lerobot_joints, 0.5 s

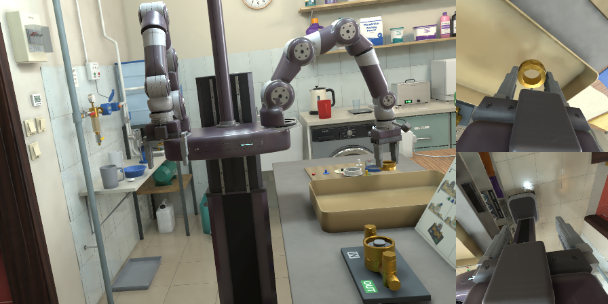R joints -6 -5 28 125 0 32 7, 310 -160 1133, 0 0 -100, 0 -100 0, 94. L joints 97 32 29 98 0 21 106, 15 560 997, 0 1 -100, -37 93 1, 56. Torso joints 855. Base. Camera 1531 124 1394, -98 -8 -20, -6 99 -11
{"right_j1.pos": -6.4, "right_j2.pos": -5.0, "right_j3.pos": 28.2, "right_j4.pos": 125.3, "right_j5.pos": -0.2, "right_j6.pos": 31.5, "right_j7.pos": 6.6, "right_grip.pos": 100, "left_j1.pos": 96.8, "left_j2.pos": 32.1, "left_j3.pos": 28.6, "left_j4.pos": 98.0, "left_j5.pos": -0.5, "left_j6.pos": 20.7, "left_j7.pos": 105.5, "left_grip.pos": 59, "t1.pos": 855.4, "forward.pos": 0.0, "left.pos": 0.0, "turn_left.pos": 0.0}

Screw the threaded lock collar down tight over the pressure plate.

{"right_j1.pos": -6.4, "right_j2.pos": -5.0, "right_j3.pos": 28.3, "right_j4.pos": 125.2, "right_j5.pos": -0.1, "right_j6.pos": 31.5, "right_j7.pos": 6.5, "right_grip.pos": 100, "left_j1.pos": 74.3, "left_j2.pos": 24.5, "left_j3.pos": 30.7, "left_j4.pos": 106.5, "left_j5.pos": 0.0, "left_j6.pos": 18.1, "left_j7.pos": 115.9, "left_grip.pos": 47, "t1.pos": 855.5, "forward.pos": 0.0, "left.pos": 0.0, "turn_left.pos": 0.0}
